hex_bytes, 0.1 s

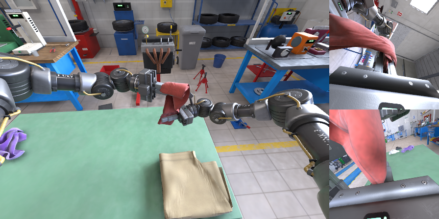R -5 427 369, -94 -1 -35, -35 8 94, 4. L 29 267 360, 94 0 -34, 5 -99 13, 7. Base. Head 0 45. Camera 1507, 0 71 71, 100 0 0

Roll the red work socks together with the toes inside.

80781A7E5782806819FF88368057F47EE880802F4B800800800800800
